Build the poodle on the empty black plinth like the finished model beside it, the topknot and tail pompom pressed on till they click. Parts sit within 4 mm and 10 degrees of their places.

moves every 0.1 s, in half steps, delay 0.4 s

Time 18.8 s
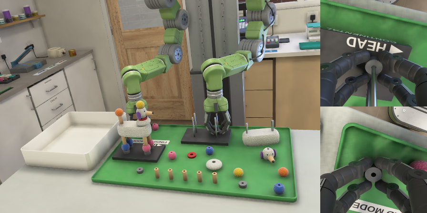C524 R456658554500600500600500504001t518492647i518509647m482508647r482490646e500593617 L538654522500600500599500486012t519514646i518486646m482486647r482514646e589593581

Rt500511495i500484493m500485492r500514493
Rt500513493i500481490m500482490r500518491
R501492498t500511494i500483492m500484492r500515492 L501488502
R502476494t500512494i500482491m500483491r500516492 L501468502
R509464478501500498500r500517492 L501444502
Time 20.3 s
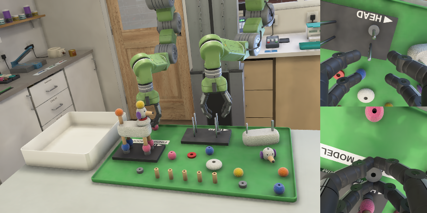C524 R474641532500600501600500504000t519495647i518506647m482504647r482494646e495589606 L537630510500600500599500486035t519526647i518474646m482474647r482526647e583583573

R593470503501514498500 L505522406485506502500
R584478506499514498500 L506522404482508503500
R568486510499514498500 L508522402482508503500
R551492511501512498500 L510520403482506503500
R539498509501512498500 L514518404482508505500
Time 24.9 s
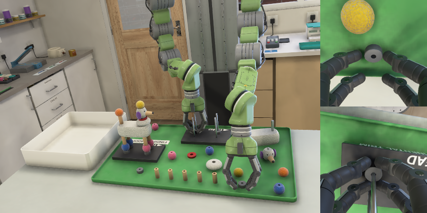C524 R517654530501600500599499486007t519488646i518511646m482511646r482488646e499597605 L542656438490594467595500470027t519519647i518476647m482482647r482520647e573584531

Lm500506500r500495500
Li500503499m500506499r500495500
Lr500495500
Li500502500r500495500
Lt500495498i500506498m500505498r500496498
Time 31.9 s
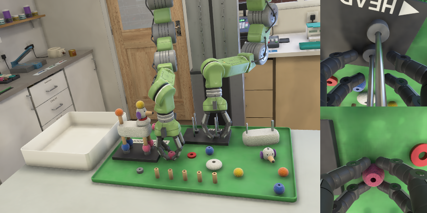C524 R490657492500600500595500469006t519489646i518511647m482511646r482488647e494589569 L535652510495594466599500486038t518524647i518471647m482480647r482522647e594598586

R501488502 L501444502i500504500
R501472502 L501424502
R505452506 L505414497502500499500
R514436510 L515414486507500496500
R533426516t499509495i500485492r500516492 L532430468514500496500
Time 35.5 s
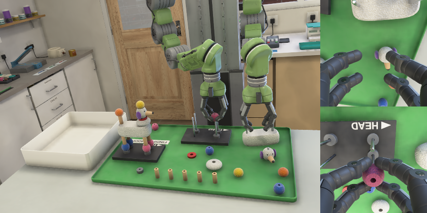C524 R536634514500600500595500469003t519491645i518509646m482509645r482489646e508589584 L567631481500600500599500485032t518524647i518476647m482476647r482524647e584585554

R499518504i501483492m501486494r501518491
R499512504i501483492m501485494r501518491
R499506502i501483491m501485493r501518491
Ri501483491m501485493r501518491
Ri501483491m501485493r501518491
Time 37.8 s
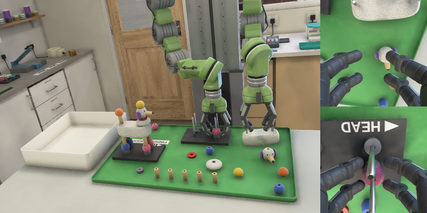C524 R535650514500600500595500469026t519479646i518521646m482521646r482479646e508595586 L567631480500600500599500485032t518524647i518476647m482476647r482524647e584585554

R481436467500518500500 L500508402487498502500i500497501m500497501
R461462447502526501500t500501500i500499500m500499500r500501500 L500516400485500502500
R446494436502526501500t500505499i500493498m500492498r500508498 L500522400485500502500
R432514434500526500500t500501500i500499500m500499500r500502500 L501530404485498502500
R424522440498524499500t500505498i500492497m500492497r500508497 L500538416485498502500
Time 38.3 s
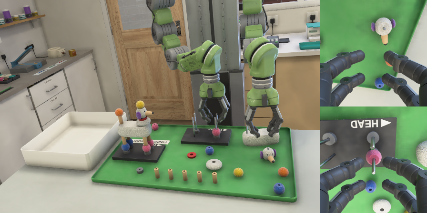C524 R535635513500600499595500468024t519481646i518520646m482520646r482480646e508590584 L567628466499600492599500486025t518521647i518480647m482480646r482520646e583583544

R419522449498522499500t500498501i500502501m500503501r500497501 L498542435485500500500
R416522454498520499500 L499544454487500500500
R410520459498520499500 L500542473491498502500
R407518462498518501500 L500538487493498502500
R407516468499518502500 L501526496
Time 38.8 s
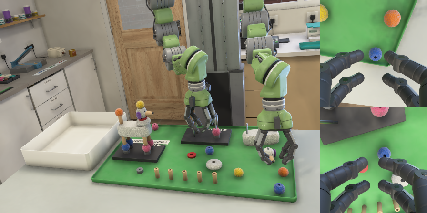C524 R518634495500600500583500444011t519486645i518513645m482512645r482488645e506586571 L568637437497598480599500487027t518521647i518479647m482479647r482521647e582578527

R406516472500518500500
R403514475498518499500 L499500504498500499500
R401514481498518501500
R404514486498516501500
R412516488498516501500
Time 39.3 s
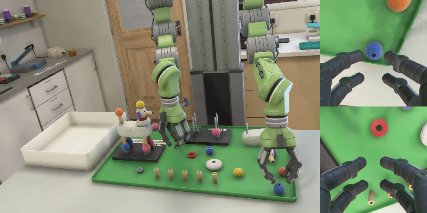C524 R493640483500600501571500430017t519483647i518517646m482516646r482484646e497583561 L568647430497597475599500488027t518521647i518479647m482479647r482521647e582577522

R425520492499516502500
R438522496499514502500 L501498502
R456524500498510499500
R474526503
R488518505499502502500
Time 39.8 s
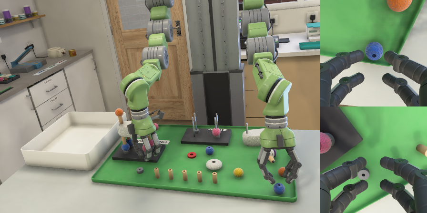C524 R468645477500600500559500419017t519483647i518517646m482517646r482484646e485579554 L568647430497597475599500488027t518521647i518479647m482479647r482521647e582577523

R499506504
R501500502
hold
hold
hold
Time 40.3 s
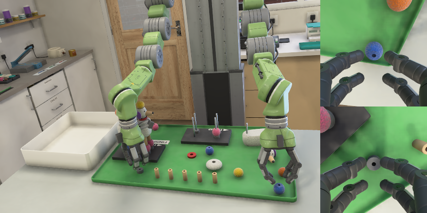C524 R459651477501600500554500416017t519483647i518517646m482517646r482484646e480576551 L568647430497597475599500488027t518521647i518479647m482479647r482521647e582577523

hold
R500496506
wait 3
R503516503
R505532504
R505532506
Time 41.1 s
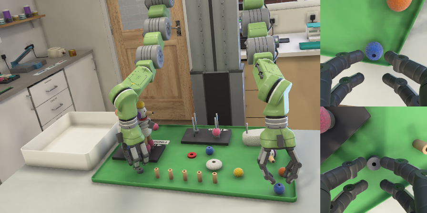C524 R459651477500600500554500416017t519483647i518517646m482517646r482484646e480576551 L568647430497597475599500488027t518521647i518479647m482479647r482521647e582577523

R503522505
R501512504
hold
hold
Rt500503500i500498500m500498500r500502500
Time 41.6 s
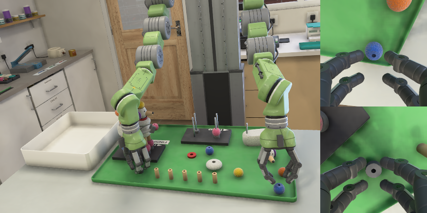C524 R460656477500600500554500416017t519483647i518517646m482517646r482484646e480576550 L568647430497597475599500488027t518521647i518479647m482479647r482521647e582577523

Rt500505500i500496500m500496500r500504500
Rt500505500m500496500r500505500
Rt500505500i500496500m500496500r500505500
Rt500505500i500496500m500496500r500505500
Rt500505500i500496500m500496500r500505500
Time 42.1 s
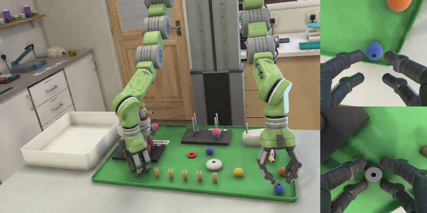C524 R460658477500600500554500416015t519485647i518516646m482516646r482484646e480576550 L568647430497597475599500488027t518521647i518479647m482479647r482521647e582577523

Rt500505500i500496500m500495500r500505500
Rt500504500i500496500m500495500r500505500
Ri500496500m500495500
Ri500495500
Rt500505498i500494497m500494497r500507497
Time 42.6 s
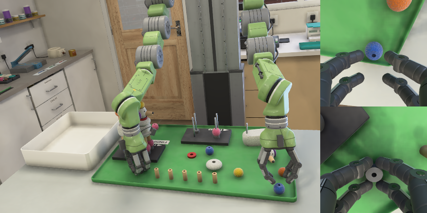C524 R460658477500600500554500416001t519493647i518510646m482510646r482491647e480576550 L568647430497597475599500488027t518521647i518479647m482479647r482521647e582577523

Rt500510496i500488494m500487494r500513494
R501496504t500513493i500484491m500483491r500518491
R505484504i500483492r500518491
R517470505
R545466509500494500500
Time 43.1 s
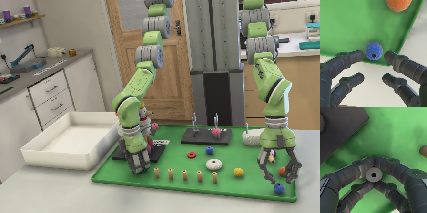C524 R460658477500600500554500416000t519495647i518507647m482507647r482494647e480576550 L568647430497597475599500488027t518521647i518479647m482479647r482521647e582577523

R570468517500488500500
R588466526500480500500
R596464535500474500500e544520536 Le499498496
R598462543501470498500
R591460552502470499500
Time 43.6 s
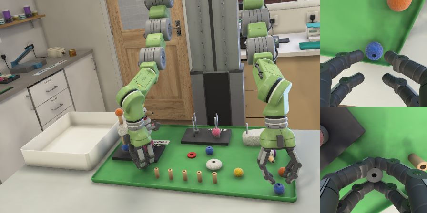C524 R466653478500600500556500417000t519496646i518507646m482506646r482495647e483579553 L568647430497597475599500488027t518521647i518479647m482479647r482521647e582577523

R584460560502470499500
R579458565502468499500
R573456572502468501500
R567456578502470501500
R556460579502472499500
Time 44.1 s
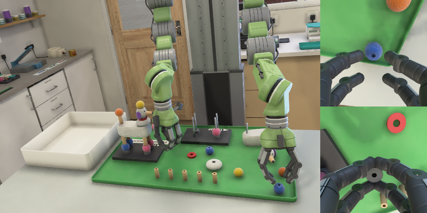C524 R489644487500600500573500432000t519496646i518507646m482506646r482495647e494586565 L568647430497597475599500488027t518521647i518479647m482479647r482521647e582578523

R546464576502472499500
R534472568502476499500
R524480559502480499500
R514494544502488501500
R508504529
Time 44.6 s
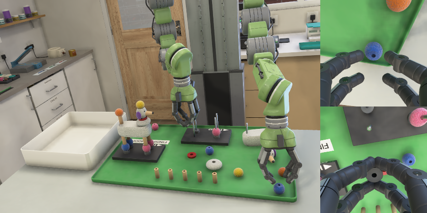C524 R509631509500600499590500457000t519496646i518507646m482506646r482495647e500589582 L568647430497597475599500488027t518521647i518479647m482479647r482521647e582577522

R503506518
hold
hold
hold
hold
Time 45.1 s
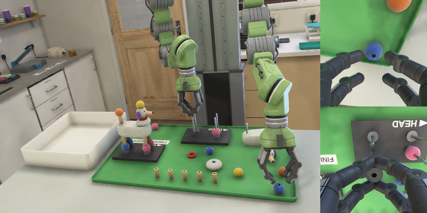C524 R514628521500600500595500468000t519496646i518507646m482506646r482495647e501589593 L568647430497597475599500488027t518521647i518479647m482479647r482521647e582577522

hold
R499500502
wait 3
R498506501e498496501 Le499500498
R496512501
R497512503
R499508504
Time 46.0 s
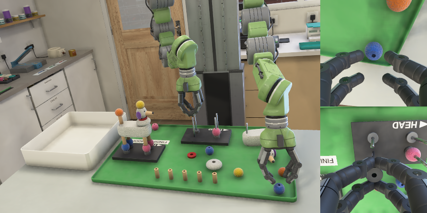C524 R514629521500600500595500468000t519496646i518507646m482506646r482495647e501589594 L568647430497597475599500488027t518521647i518479647m482479647r482521647e582577522

R499508502
R499510502
R499512502
R499516502
R499526504
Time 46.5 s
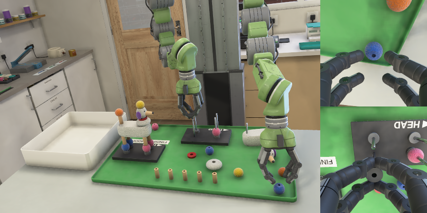C524 R514631521500600500595500468000t519496646i518507646m482506646r482495647e501589595 L568647430497597475599500488027t518521647i518479647m482479647r482521647e582578522

R499540504 L499500504
R499556502 L501512504
R499564502 L501526504500502500500
R499560502 L501532504
R499550504 L501532504
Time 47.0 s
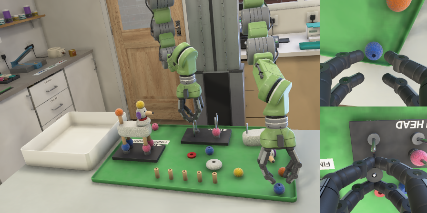C524 R514636521500600500595500468000t519496646i518507646m482506646r482495647e501591595 L568647430497597475599500488027t518521647i518479647m482479647r482521647e582578522

R501532504 L499524502
R499518504 L499516504
R499506502
hold
Rt500508497i500488495m500488495r500512495 L499496502
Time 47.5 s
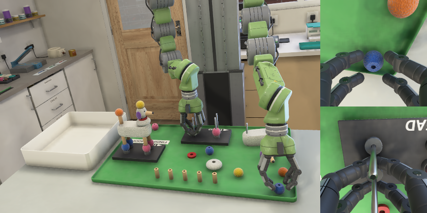C524 R514650521500600501595500468000t519496646i518507646m482506646r482495647e500597597 L568653431497597475599500487027t518521647i518479647m482479647r482521647e582578522

Rr500512494
Lt500497500i500503500m500503500r500497500
Rt500504497i500493496m500493496r500507496 Lt500495500i500506500m500505500r500495500
Rt500495499i500501499m500502499r500497499 Lt500495500m500505500r500495500
Rt500490500i500507500m500508500r500491500 Lt500495500i500506500m500505500r500495500
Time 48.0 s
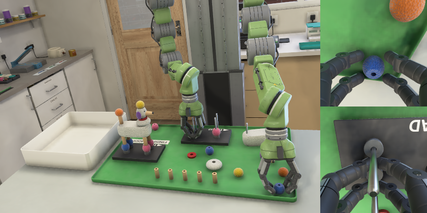C524 R514654521500600500595500468000t519496646i518507646m482506646r482495647e500598597 L568656431497597475599500487027t518521647i518479647m482479647r482521647e582578521

Rt500490500m500508500r500491500 Lt500495500i500506500m500505500r500495500
Ri500507501m500507501 Lt500495500i500506500m500505500r500495500
Lt500495500i500506500m500505500r500495500
Lt500499499i500503499m500502499r500498499
Lt500495497i500510495m500509496r500490496
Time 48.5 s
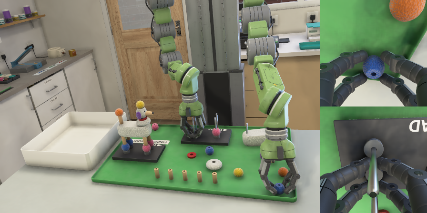C524 R514654521500600500595500468001t519491646i518509646m482508646r482492646e500598597 L568656431497597475599500487015t518516647i518484647m482484647r482516647e582578521

Lt500490495i500517491m500516492r500483492
R499496502 L501494502t500486494i500520490m500519491r500479490
R499476502 L499480504i500518492r500481491
R499452504 L498462508i500518491m500517492
R499426504 L489446522
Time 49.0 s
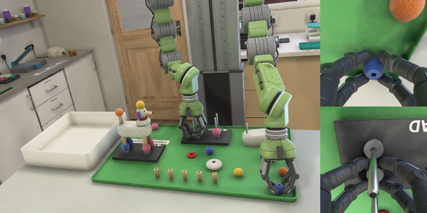C524 R514654521500600500595500468015t519485646i518515647m482515647r482485646e500598597 L568656431497597475599500487007t519512646i518489647m482487647r482513647e582578521

R499412504500498500500t500497500i500503500m500503500r500496500 L478434539
R498418501498488499500t500491500i500508500m500509500r500491500 L465434561
R491436502498478499500t500486500i500514500m500514500r500486500 L456440579
R482458503496470501500 L451452588500500500500
R477476501493466502500i500507500 L448462591
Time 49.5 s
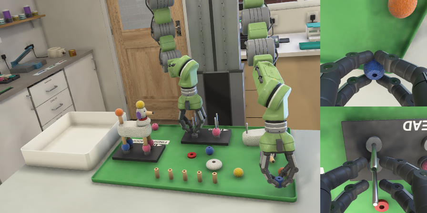C524 R514645521500600500595500468015t519485646i518516647m482515647r482485646e500595597 L567649432497597475599500487000t520508645i518492645m482490645r482511646e582580524

R470486502493464502500 L446468592
R466492502494464500500 L445472594
R463498504494464500500 L445476594502502501500
R463500504494462500500 L445480594
R463500506494462500500 L446482597
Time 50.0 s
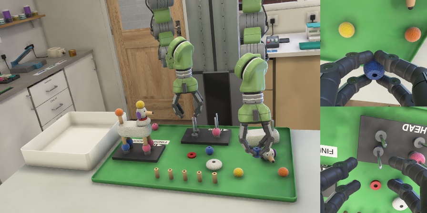C524 R510629521500600496599499489042t519471646i518529647m482529647r482472646e500590597 L555635452497596473599500487000t520508645i518492645m482491645r482511646e579588542

R462502508494464498500 L446484597
R462506510494464498500 L444486596
R462506508492464498500 L444488596
R464506508492464498500 L444490596
R464506510494462498500 L446494597
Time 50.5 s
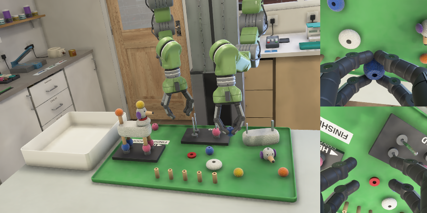C524 R501629521503600491597499525043t519470646i518529647m482530647r482471646e497589601 L541628477497596473599500486000t520508645i518492645m482491645r482511646e578591559

R465506513494462498500 L450496592
R467508513495464496500 L452498586
R469508512495464496500 L458502573
R471508514495464496500 L468508559
R470508516497464497500 L477512541
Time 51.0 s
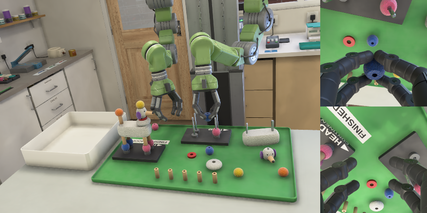C524 R490630523510599487582499557043t519470646i518529647m482530647r482471646e496590605 L525625503497596473599500486000t520508645i518492645m482491645r482511646e579591571

R473506515497462495500 L486514527
R475506515495462494500 L494508513
R478508518495464494500 L500502506
R479506521497464495500
R479506521499462496500
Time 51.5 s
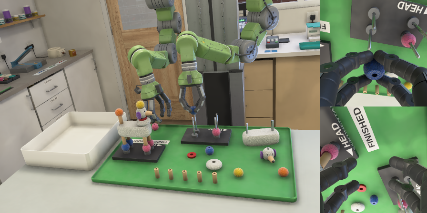C524 R481633527518598488558499582043t519470646i518529647m482530647r482471646e495589605 L515626520497596474599500486000t520508645i518492645m482491645r482511646e579590576

R481506522499462496500
R485506523498464493500
R485506523498464493500
R487506523499462496500
R491504524501462496500
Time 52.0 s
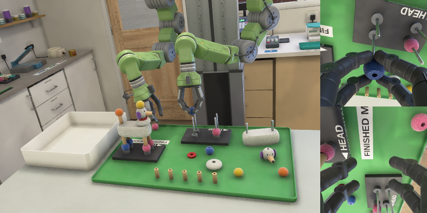C524 R476635531527596492529500596043t519470646i518529647m482530647r482471646e492586604 L514627522496596474599500486000t520508645i518492645m482491645r482511646e579591576

R493504525502464494500
R495506525502462494500
R496506526502462494500
R496504526502462494500
R500504527502464494500
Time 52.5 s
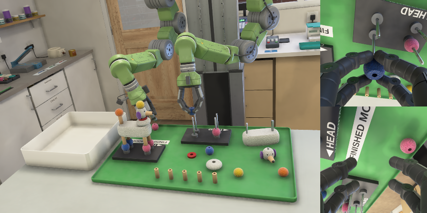C524 R471637538534594503491500600043t519470646i518529647m482530647r482471646e490582601 L514627522496597474599500486000t520508645i518492645m482491645r482511646e579591576

R502504528502464494500
R504506528504462495500
R507506527504462495500e500494494
R509506528504462495500e503498497
R510508528506464495500e504494499 Le500500500
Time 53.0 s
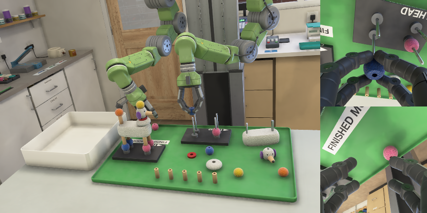C524 R469638544536592516460500592043t519470646i518529647m482530647r482471646e488576599 L514627522496597474599500486000t520508645i518492645m482491645r482511646e579591576

R513508527506464495500e506498500
R514512525506462495500
R512514522505466497500
R508508515502480499500
hold
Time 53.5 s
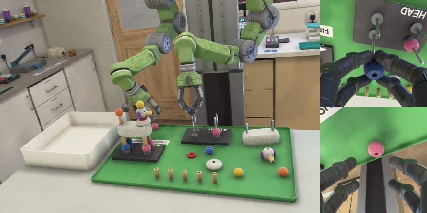C524 R471640553532589533428500570043t519470646i518529647m482530647r482471646e489574598 L514627522496597474599500486000t520508645i518492645m482491645r482511646e579591576

hold
R500498500500500500500
hold
hold
hold
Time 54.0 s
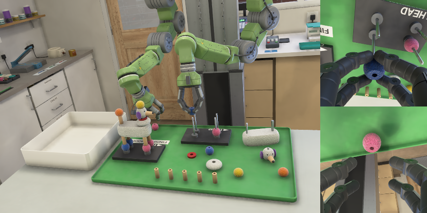C524 R473643557525587542414500551043t519470646i518529647m482530647r482471646e490573599 L514627522496597474599500486000t520508645i518492645m482491645r482511646e579591576

hold
R504500501
hold
R504498501
hold
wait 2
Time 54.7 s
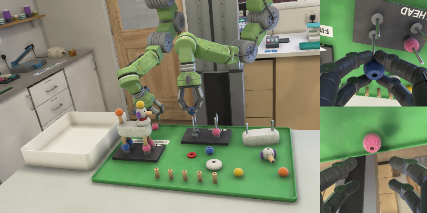C524 R473643557525587542414500551043t519470646i518529647m482530647r482471646e490573599 L514627522496597474599500486000t520508645i518492645m482491645r482511646e579591576

R504510507502494501500
R505520510502488499500
R506516508
R503506503500496500500
hold
hold
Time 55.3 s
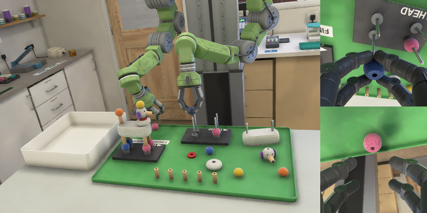C524 R473644557524587543413500549043t519470646i518529647m482530647r482471646e490574599 L514627522496597474599500486000t520508645i518492645m482491645r482511646e579591576

L499506502
L499512504
L501512502
L501510502
L501508502
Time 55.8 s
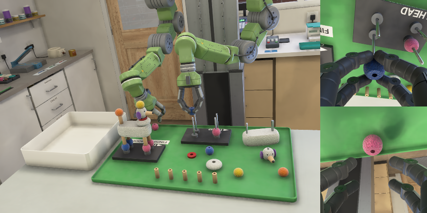C524 R473646558523586545411500545043t519470646i518529647m482530647r482471646e491575598 L514627522496597474599500486000t520508645i518492645m482491645r482511646e579591576

L502510501
R501498502 L502512501
L501516502
L501528502
R502500501 L500540500
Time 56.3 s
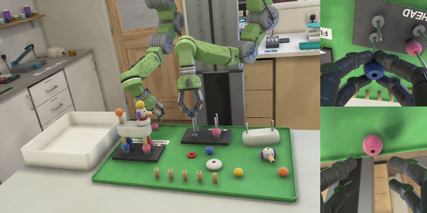C524 R473646558523586545411500545043t519470646i518529647m482530647r482471646e491575599 L514630522496597474599500486000t520508645i518492645m482491645r482511646e579592576

R504512501500502500500 L502554501
R503524503 L501562502
R503530503 L501552502
R501530502498500501500 L501532502
R502524501e500508500 L501516502e504506501
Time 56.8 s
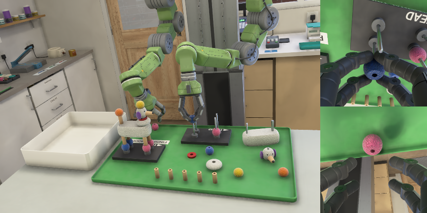C524 R473646558523586545411500545043t519470646i518529647m482530647r482471646e491575599 L514637522497597474599500486000t520508645i518492645m482491645r482511646e580594577

R502516501e497502495 L502510501
R502508501e499502498 L502504501
R501502502
hold
hold
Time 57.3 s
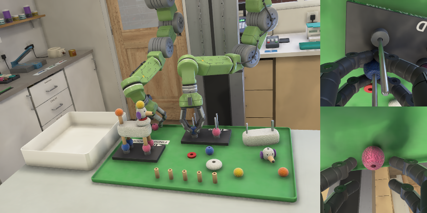C524 R474654558523587544411500546043t519470646i518529647m482530647r482471646e490579598 L514649522497597474599500486000t520508645i518492645m482491645r482511646e582597578

Rt500502500i500497499m500496499r500502500 Lt499491496i500517492
Rt500504500i500495499m500494499r500505500 Lt499496497i500510495m500510495r500488494
Rt500504500i500495500m500495500 Lt499505500i500498499m500499499r500500498
Rt500504500i500496500m500496500r500505500 Lt499512501i500489501m500490501r500508500
Rt500504500i500496500m500496500r500505500 Lt499512502i500487502m500489502r500508501
Rt500504500i500496500m500495500r500505500 Lt499511502i500488502m500489502r500508501
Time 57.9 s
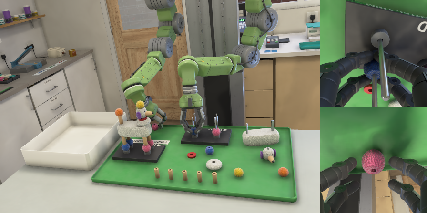C524 R474655558523587544411500546042t519470646i518529647m482529647r482471646e490579598 L514650522496597474599500486000t520508645i518492645m482491645r482511646e582597578

Rt500504500i500496500m500495500r500505500 Lt499504501i500494501m500495501r500504501
Rt500499500i500501500m500495500r500505500 Lt500500501i500499500m500499500r500501500
Rm500495500r500505500 Lt500498500
Rm500495500r500505500
Rm500495500r500505500 Li500501500
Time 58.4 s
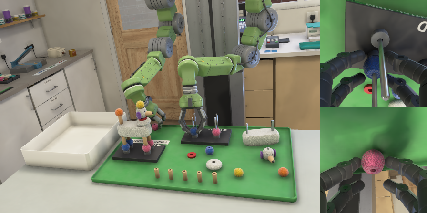C524 R474655558523587544411500546030t519477646i518523647m482521646r482479646e490579598 L514650522496597474599500486026t519521646i518479647m482479647r482520646e582597578

Rm500495500r500505500
Rm500495500r500505500
Rm500495500r500505500
Rm500495500r500505500
Rm500495500r500505500
